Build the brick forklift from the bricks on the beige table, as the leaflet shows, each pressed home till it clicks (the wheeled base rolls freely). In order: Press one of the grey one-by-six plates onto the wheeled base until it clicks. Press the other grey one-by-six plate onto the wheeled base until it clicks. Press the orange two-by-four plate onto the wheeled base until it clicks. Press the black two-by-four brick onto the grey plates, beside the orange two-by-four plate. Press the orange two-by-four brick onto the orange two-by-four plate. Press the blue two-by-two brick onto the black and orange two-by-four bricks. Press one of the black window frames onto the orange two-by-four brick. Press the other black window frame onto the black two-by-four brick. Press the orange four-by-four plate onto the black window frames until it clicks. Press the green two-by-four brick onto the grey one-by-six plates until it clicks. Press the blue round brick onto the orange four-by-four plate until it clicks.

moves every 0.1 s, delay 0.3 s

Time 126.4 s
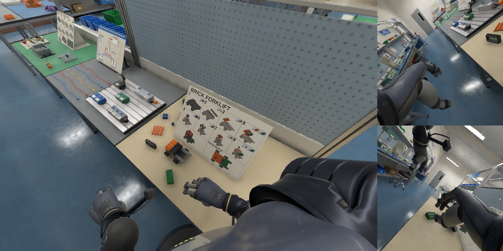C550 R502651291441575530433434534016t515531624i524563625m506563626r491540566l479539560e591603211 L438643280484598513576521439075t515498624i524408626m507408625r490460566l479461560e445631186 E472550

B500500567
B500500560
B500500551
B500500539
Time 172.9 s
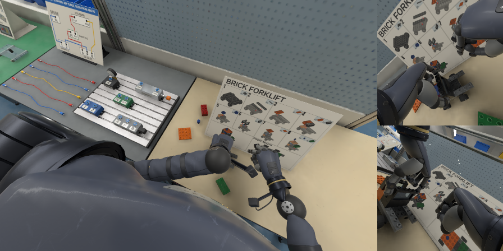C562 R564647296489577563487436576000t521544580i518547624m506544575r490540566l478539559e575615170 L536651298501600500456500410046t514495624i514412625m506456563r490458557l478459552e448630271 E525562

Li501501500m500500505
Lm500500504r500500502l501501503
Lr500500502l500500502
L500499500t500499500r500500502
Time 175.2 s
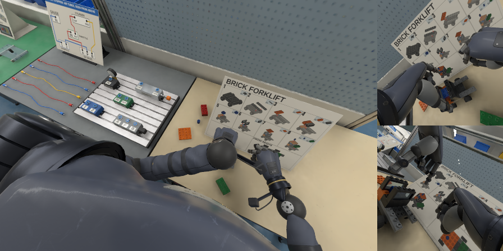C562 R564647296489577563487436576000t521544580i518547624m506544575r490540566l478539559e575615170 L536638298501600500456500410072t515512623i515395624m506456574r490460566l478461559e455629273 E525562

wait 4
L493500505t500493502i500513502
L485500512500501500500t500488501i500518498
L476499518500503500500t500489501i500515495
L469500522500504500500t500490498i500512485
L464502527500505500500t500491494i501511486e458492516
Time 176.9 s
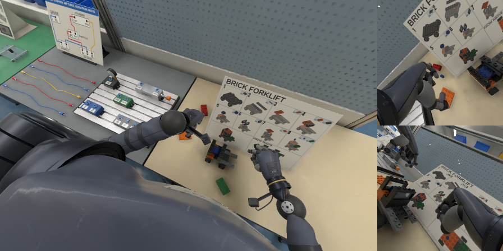C562 R564647296489577563487436576000t521544580i518547624m506544575r490540566l478539559e576614170 L502646324500600500441500419027t516484611i517428607m506456574r490460566l478461559e412616284 E525562

L494531504t500501500m500500501r500501501
L498523502r500500501
L499516500500500500500
L499508500
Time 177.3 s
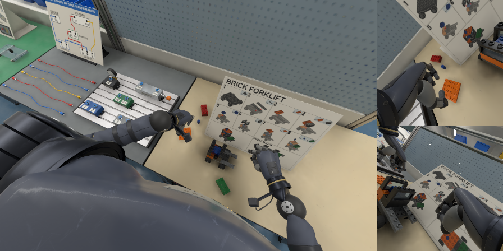C562 R564647296489577563487436576000t521544580i518547624m506544575r490540566l478539559e575615170 L496660328500600500437500423021t517478606i517429607m506456574r490460565l479461559e405612282 E525562

L500502500
hold
hold
hold
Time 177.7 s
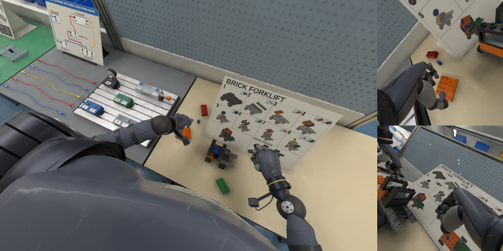C562 R564647296489577563487436576000t521544580i518547624m506544575r490540566l478539559e575615170 L495666329500600500437500423023t516480607i517427607m506456574r490460566l479461559e405613280 E525562

L500508501
L500516502
L500517501
L500513500
L500507500
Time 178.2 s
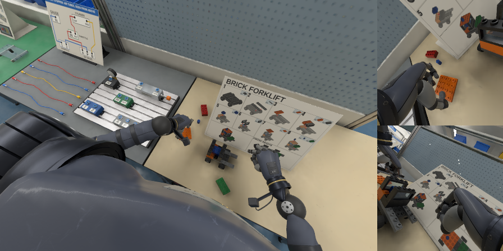C562 R564647296489577563487436576000t521544580i518547624m506544575r490540566l478539559e575615170 L496669329500600500437500423024t516480607i517427607m506456574r490460566l479461559e406614280 E525562

L500503500500501500500
Lt501495500i500503501
Li501504501
Li500504501
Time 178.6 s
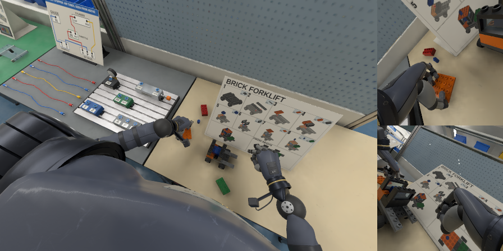C562 R564647297489577563487436576000t521544580i518547624m506544575r490540566l478539559e575615170 L496672330500600500436500423023t516480607i517427607m506456574r490460566l479461559e406614280 E525562

Lt500501500i501504501
Li500504501
Lt500502500i501505500
L500502499i501505500
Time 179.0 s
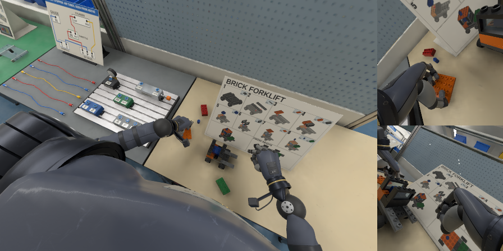C562 R564647296489577563487436576000t521544580i518547624m506544575r490540566l478539559e575615170 L496672330500600501436500423018t517477606i517432608m506456574r490460566l479461559e406614280 E525562

L499502499i501505500
Lt500499500i500501499
Lt500496499i500502498m500500498r500500499l500500499
Lt500494499i500504498m500500497r500500497l500500497
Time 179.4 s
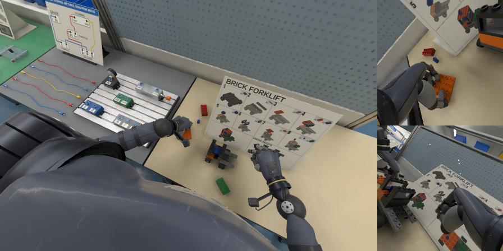C562 R564647296489577563487436576000t521544580i518547624m506544575r490540566l478539559e575615170 L496672330500600500436500423017t517478606i518436608m506456574r490460566l479461559e406614279 E525562

Lt501494499i501506498m500500497
Li501507497m500500497r500500497l501500497
Lm500500497r500500497
Lt500496498m500500497r500500497l501499498
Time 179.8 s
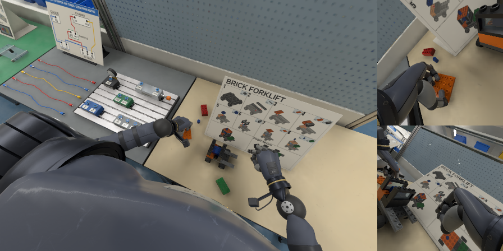C562 R564647297489577563487436576000t521544580i518547624m506544575r490540566l478539559e576615170 L496672330500600500436500423016t517476607i518434608m506456571r490460563l479460557e406614280 E525562

Lm500500497r500500497l500500498
hold
Lm500500497r500499497l500500498
hold
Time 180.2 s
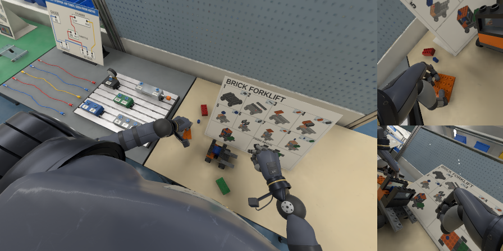C562 R564647297489577563487436576000t521544580i518547624m506544575r490540566l478539559e575615170 L496672329500600500436500423016t517476607i517434608m506456567r490460559l479460554e406614280 E525562

Lm500500497l500499498
Lm500499498r499499499
hold
hold
L500498501m500500499r500499499l500499500
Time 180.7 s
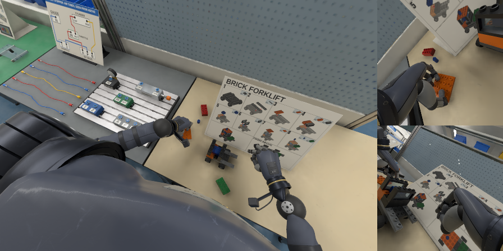C562 R564647297489577563487436576000t521544580i518547624m506544575r490540566l478539559e575615170 L496672329500600500436500423016t517476607i517434608m506455563r490459557l478459551e406614280 E525562

L500495501
L500492500
L500490500
L500487500
L501481499
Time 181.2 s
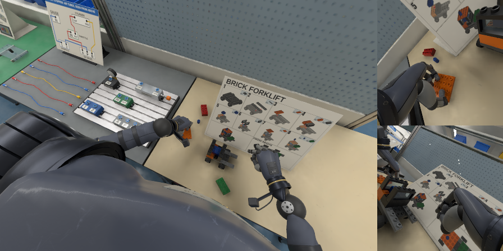C562 R564647296489577563487436576000t521544580i518547624m506544575r490540566l478539559e575615170 L496670329500600500436500423016t517475607i517434608m506455562r490458556l478458551e406614280 E525562

L503473498500503500500e496493512
L507467495500506500500e496491518
L513463489499510500500e501494519
L521462484499513500500
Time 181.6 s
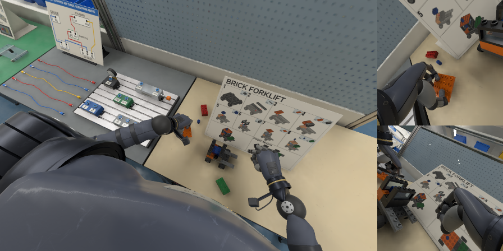C562 R564647296489577563487436576000t521544580i518547624m506544575r490540566l478539559e575615170 L496664329500600500436500423016t517475607i517434608m506455562r490458556l478458551e404612283 E525562

L527467479500514500500
L532473475500514500500
L536480472499514500500
L538487471499514500500
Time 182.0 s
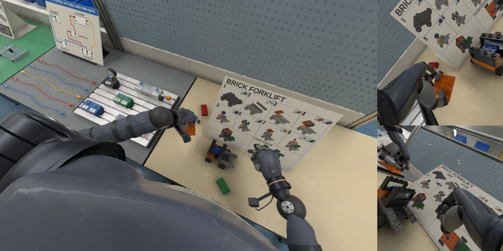C562 R564647296489577563487436576000t521544580i518547624m506544575r490540566l478539559e575615170 L505646322500600500422500437016t517475607i517434608m506455562r490458556l478458551e408611290 E525562

L536494472500514500500
L533499474500513500500
L528505479500512500500
L522508484500510500500
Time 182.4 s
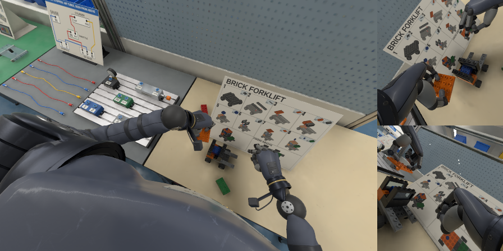C562 R564647296489577563487436576000t521544580i518547624m506544575r490540566l478539559e575615170 L519640311500600500412500453016t517475607i517434608m506455562r490458556l478458551e423618295 E525562

L513510489
L507510494499502499500
L502507497
hold
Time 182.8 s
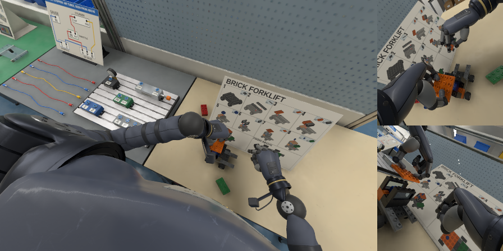C562 R564647296489577563487436576000t521544580i518547624m506544575r490540566l478539559e575615170 L530643302499600500405499468016t517475607i517434608m506455562r490458556l478458551e432620295 E525562

hold
hold
hold
Lt498496497i501507498r500499500
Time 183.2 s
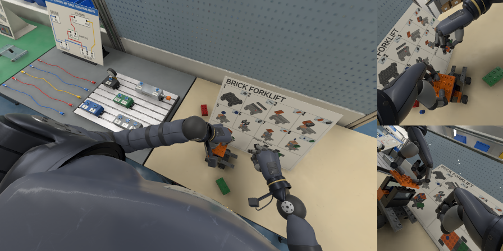C562 R564647296489577563487436576000t521544580i518547624m506544575r490540566l478539559e575615170 L531644302500600500405500469016t517475607i517434608m506455562r490458556l478458551e431621294 E525562

hold
L500503500500501501500
L501506500
L501505500
L500503500
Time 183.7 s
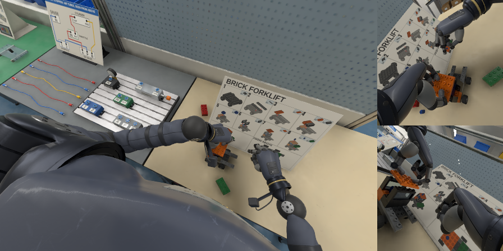C562 R564647296489577563487436576000t521544580i518547624m506544575r490540566l478539559e575615170 L531645302499600499405499469015t516475607i517433609m506455562r490457556l478458551e431621294 E525562

L500503500
L500503500
hold
hold
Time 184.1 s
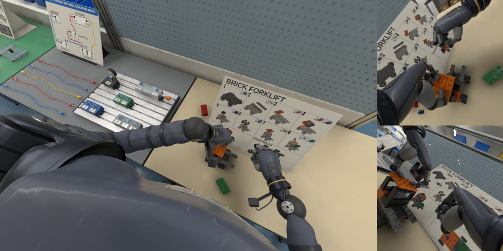C562 R564647296489577563487436576000t521544580i518547624m506544575r490540566l478539559e575615170 L531647302499600500405499470015t516475607i517434609m506455562r490457556l478458551e431621294 E525562

hold
L500502501500500501500
hold
hold
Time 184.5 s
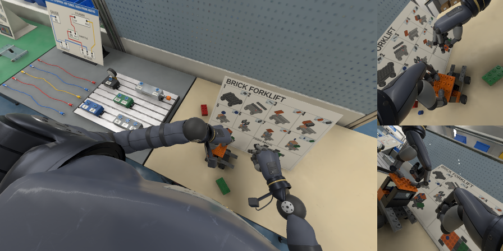C562 R564647296489577563487436576000t521544580i518547624m506544575r490540566l478539559e575615170 L531647302500600500405499470015t516475607i517434609m506455562r490457556l478458551e431621294 E525562

hold
L499504501
L499507501
L499509501
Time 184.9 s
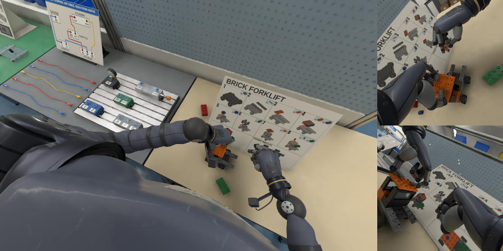C562 R564647296489577563487436576000t521544580i518547624m506544575r490540566l478539559e575615170 L531647302499600500405499470015t516475607i517434609m506455562r490457556l478458551e432621294 E525562

L499511501
L499514501
L499516502t501497499i501508497
L498516502
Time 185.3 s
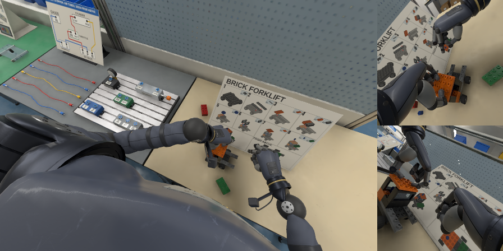C562 R564647297489577563487436576000t521544580i518547624m506544575r490540566l478539559e576615170 L532648302500600500405500470016t516475606i517433608m506455562r490457556l478458551e431621294 E525562

L498518502
hold
hold
hold
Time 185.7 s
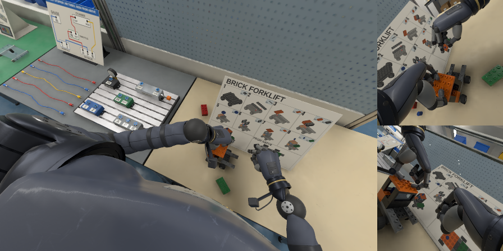C562 R564647297489577563487436576000t521544580i518547624m506544575r490540566l478539559e576615171 L532648302500600500405500470016t516475606i517433607m506455562r490457556l478458551e432621294 E525562

hold
hold
L497512503t500498500i500504499
L497506503t499500500i500501500
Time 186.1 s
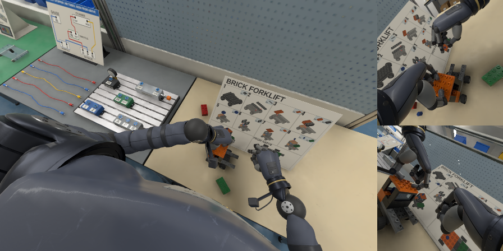C562 R564647297489577563487436576000t521544580i518547624m506544575r490540566l478539559e576615171 L532648302500600500405500470016t516475606i517433607m506455562r490457556l478458551e432621294 E525562

L498503502t500502500i500498500
L499500501500500500500t500503500i500497500
Lt499504500i499495500
hold
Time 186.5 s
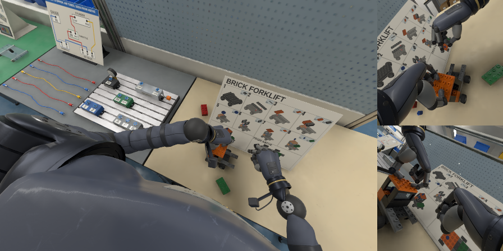C562 R564647296489577563487436576000t521544580i518547624m506544575r490540566l478539559e575615170 L531648302499600500405499470016t516475606i517433607m506455562r490457556l478458551e431621294 E525562

Lt499503500i499497501
hold
Li500498501
Lt500501500
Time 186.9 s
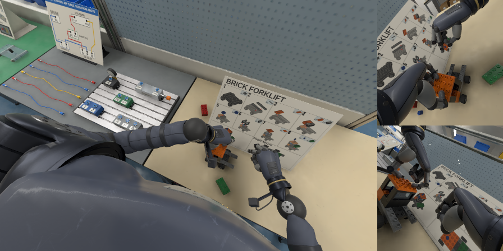C562 R564647296489577563487436576000t521544580i518547624m506544575r490540566l478539559e575615170 L531648302499600500405499470023t516480606i517429607m506455562r490457556l478458551e431621294 E525562

Rt500501502i499504501 Li499498501
Rt499499516i499518504m499500511 Li499498501
Rt497482537i501532504m499511532 Lt501500500
Rt495454540i505544501m499541546 L500501501
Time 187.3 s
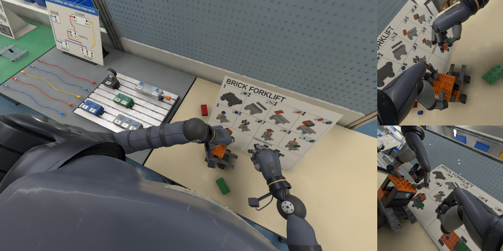C562 R564647296489577563487436576000t521544581i517548625m506544575r490540566l478539559e575615170 L531648302499600500405499470023t516480606i517429607m506455562r490457556l478458551e431621294 E525562

Rt496450524i505538497m501554536l501500500 Li499497501
Ri505522496m501542515 Lt501500500
Rt499484497i503511497m501521501
Rm501512499
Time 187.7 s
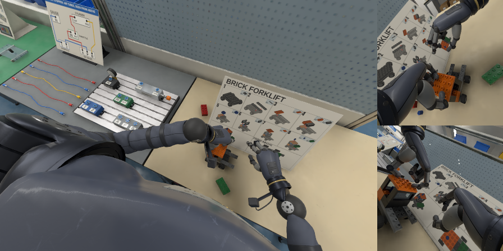C562 R564647296489577563487436576081t516498625i521598627m505589626r490540566l478539559e575615170 L531648302499600500405499470023t516480605i517428607m506455562r490457556l478458551e431621294 E525562

hold
Rm500504500 Li500498500
Rt500499500 Lt501500499
hold
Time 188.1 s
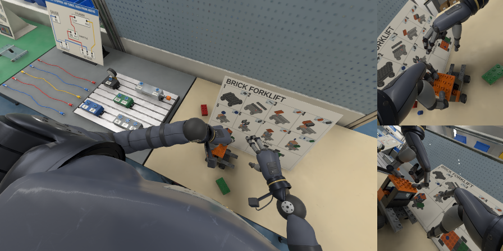C562 R564647296489577563487436576096t515489623i524605624m507605625r490540566l479539560e575615170 L531648302499600500405499470023t517480605i517428607m506455562r490457556l478458551e431621294 E525562

Rt500502501i500499500m500499500 Lt500501501i499498501m500501512r500503510l501503508
R500494500t500510502i500491501m500491500 L500495500t499500501i500502500m500501511r500503509
R500484500t500504501i500496501m500497500 L500487500t499498501i500504500m500500505r500501504l501501503
R496482497497498501500t500515503i500493502m500491500r500500498l500501498 L500481500500499498500t499500501i500499501m500500503r500500502l500500502
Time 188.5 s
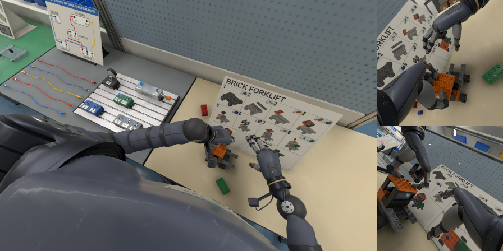C562 R564647296489577563487436576096t515488623i524605625m506606625r490540566l479539560e575615170 L531648302499600500405499470023t518479605i517427607m506456566r490458559l478459553e431621294 E525562

R491486491493497503500t500504500i500495500m500495500r499500500l500501500 L499480500501498496500m500500502
R487491486489496504500i500497499m500495500r500500501l500500501 L498482499503498492500t500501500
R484496481486494505500i500500499 L496483498505497488500i500499500
R481500478484492506500t500505500i500499500m500495500r500500499l501500500 L495485499506495485500
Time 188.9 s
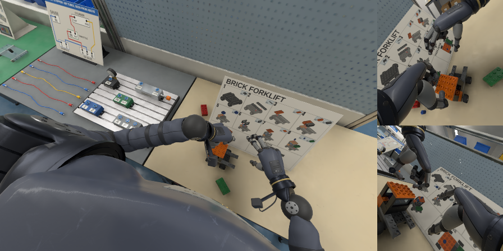C562 R562640294486580559487440579080t515501626i523595627m506596625r490540565l478539558e568616169 L531641302502600500405502469022t516479607i517427608m506457574r490460565l479461559e431621295 E525562

R480502477483492505500t500517501i500492501m500490500r500500497l501500497 L494487499506495484500
R479506477483492505500t500503500i500497500m500498500r499500500l500500499 L493489498506495485500
R479509477484491505500t500494499i500502500m500504500r500500501l500500501e505500501 L491491497506495485500
R480511479484490504500t500490499m500506500r500500502e507501504 L490495497507495485500
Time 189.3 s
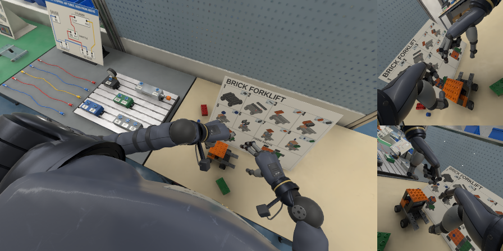C562 R552640283474590534481461590065t515509626i524590626m506588625r490540564l479539558e566615167 L529633302525596510411527463023t517479606i517426608m506456574r490460566l479461559e421620288 E525562

R481514480484490504500 L489498497507495485500
R482518482484490503500 L488500497507495485500
R484521484484489503500 L488502497508495486500
R488523488486490503500 L489504497507496488500
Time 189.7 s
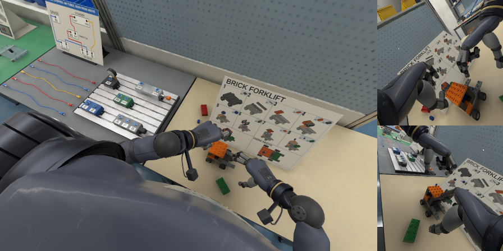C562 R544645274465593510471479593079t515500625i524594626m506594625r490540566l479539560e569616169 L526631301542588521421547461023t517479606i517426608m506456574r490460566l479461560e408617274 E525562

R492524492488491502500 L490504498505497492500
R495522495492494501500 L493502498503498495500
R497518498
R498512499 L499501500
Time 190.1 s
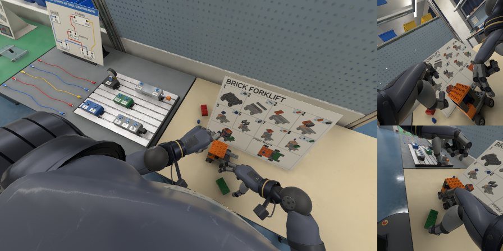C562 R538656267462591485458498590080t515499625i524594626m506594625r490540566l479539560e574618175 L522631300555577532433564462023t517479606i517426608m506456574r490460566l479461560e402613255 E525562

hold
hold
hold
hold
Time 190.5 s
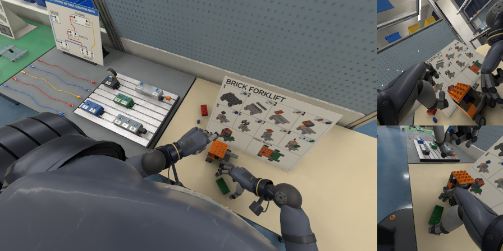C562 R537661266462591481456500590080t515499625i524594626m506594625r490540566l479539560e573619176 L521632300557576533435565462023t517479606i517426608m506456574r490460566l479461560e401612251 E525562

R500509500e495502501
R500517501t500503500i500498500m500496500
R500517501t500504500i500497500m500495500
R500513500500500500500t500504500m500495500
R500508499t500504500i500497500m500495500
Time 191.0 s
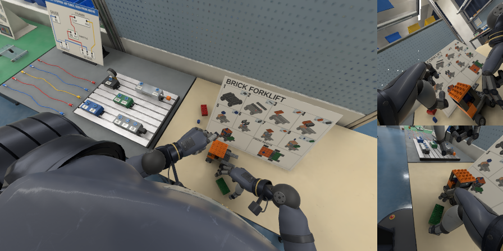C562 R537665267462591481456500590076t515501625i523593626m506592625r490540566l479539560e572619176 L521632300557576533435565462023t517479606i517426608m506456574r490460566l479461560e401612251 E525562

Rt500504500i500497500m500495500
Rt500504500m500495500
Rt500504500i500497500m500495500
Rt500504500m500495500
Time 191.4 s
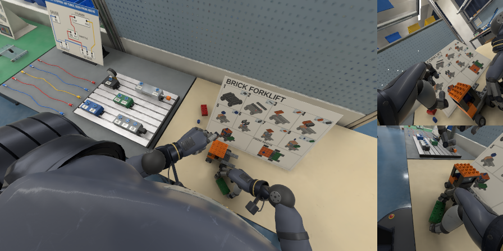C562 R537668266462591481456500590066t515506625i523589626m506585625r490540566l479539560e572619176 L521632300557576533435565462023t517479606i517426608m506456574r490460566l479461560e401612251 E525562

Rt500499500i500497500m501500500
Ri500497500m500501500
hold
Ri500497500
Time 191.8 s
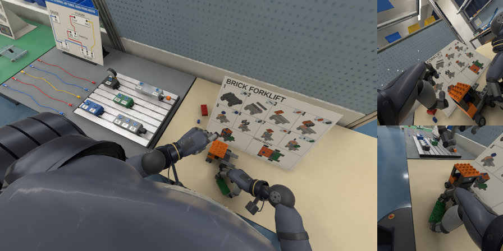C562 R537668266462591481456500590063t515506625i523586626m507584626r490540566l479539560e572619176 L521632300557576533434565462023t517479606i517426608m506456574r490460566l479461560e401612251 E525562

Ri500496500
hold
Rt500501500i500501500m500499500 Lt512493503i500493503m500500505r500500501
Rt500506500i500500499m500497499r500500499l500500499 Lt537475501i500472509m498489532r500500517l500501504
Rr500500497l500500497 Lt548456490i505447500m497446550r496473548l497492529
Ri500498500 Lt536443475i506447488m498403527r493421545l487457544
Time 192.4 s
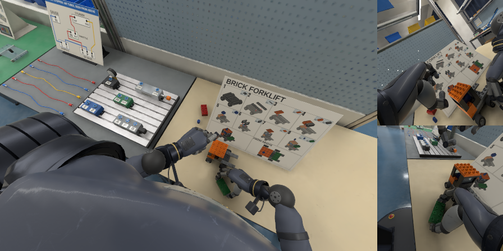C562 R537668266462591481456500590063t515506625i524583626m506584626r490540566l479539560e572619176 L521632300557576533435565462022t525476609i516421611m506457579r490460567l479461560e401612251 E525562

Ri500497500m500497500r500500497l501500498 Lt506442467i508468486m500406491r493403513l478424523
Rr500501498l501501498 Lt488460475i506487490r497428482l483432497
Rr500501498 Lt487482489i504494494m501489492r500480489l493469488
Lt494498501i498506506m500506505r500498498l498491493
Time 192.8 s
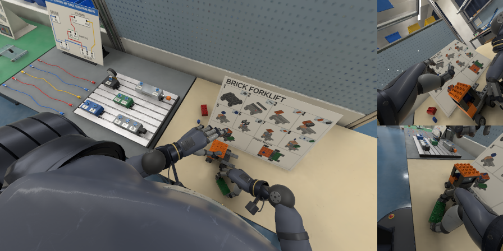C562 R537668266462591481456500590061t515507625i524583625m506583625r490540563l479539557e572619176 L521632300557576533435565462037t572416585i522364604m503364617r483386619l464418606e401612251 E525562

Lt497513510i491538525m499544520r501520511l500504503
Lt489528513i491571527m500588502r504568509l508538512
Lt478539508i496578513m502590464r506591475l518571493
Lt469543497i500550500m503554454r506567450l517564466
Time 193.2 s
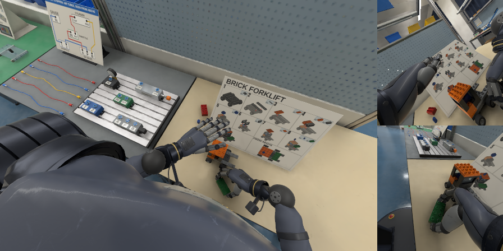C562 R537668266462591481456500590060t515507624i524583625m506583625r490541561l479540555e572619176 L521632300557576533434565462008t556406583i519384619m503382623r484377613l458389595e401612251 E525562

Lt478529493i501520497m502515471r503525459l504534459
Lt487517496i500504499l506507475
Lt495505497m500501494r500500494
R500499501t500506500m500497500 L501499502500501501500t497502498i500503499m500500495l501499497
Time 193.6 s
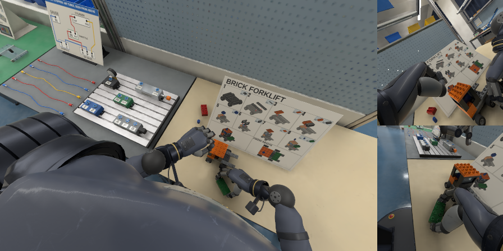C562 R537668266462591481456500590060t515507624i524583625m506583625r490541561l479540555e572619176 L521632300557576533435565462000t528450585i517447626m506456581r490460573l475462569e401612251 E525562

R500491501t500511500i500495500m500495499r500501499l500500499 L507496507499503502500t498501498i500504499r500499497
R500481501t500512500i500494500m500494499r500501497l500500498 L513492512497505504500
R501477502500504500500t501513499m500493499 L516488515495509507500
R502477504500508500500i499494500r500501497l500501498 L516486514494512509500
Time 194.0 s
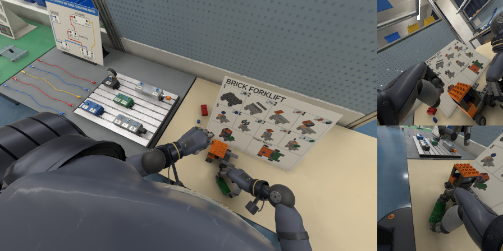C562 R537665267462591482456500590060t515508625i524582625m506582625r490541560l479540555e572619177 L523630302556577530432564463000t521455581i517451625m506456575r490460566l478461560e401613257 E525562

R503478507499513501500l500501498e485500494 L513486510494514509500
R504480510500517501500r499501498e478502495 L510486504494516508500
R505483513500519500500e476504498 L506487499495518507500
R506486517500519500500e476505503 L503488496497518505500
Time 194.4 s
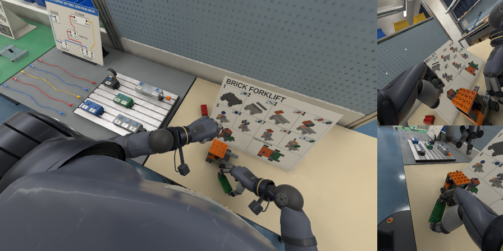C562 R538656268460590486467500594059t515508624i524582626m506582625r490542557l478541552e569619174 L529626306550585516420553471000t521456580i517452625m506456575r490460566l478461560e405610289 E525562

R507489519500518500500e474506507 L502491495498518503500
R508492520500518500500e475506509 L501495493498519501500
R508495521500519500500e485505509 L500500493498519498500
R508498521500518500500e495504508 L499503493499518496500
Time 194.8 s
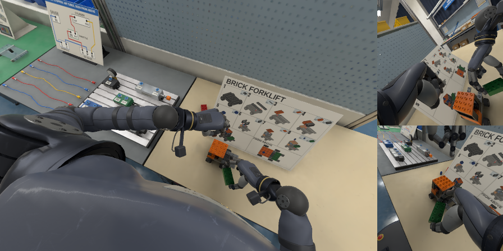C562 R541650276457590498495500600059t516508624i523582626m506582625r490543556l478541552e559621175 L530621304545589499411545491000t521456580i517452625m506456575r490460566l478461560e408597311 E525562

R506501517500515500500e499503506 L499505495499515496500
R505502513501513500500e499502504 L500507497499512496500
R504502511501512500500e498502504 L500508499500511496500
R504503511500511500500e495502504 L499511500500511495500e504502501
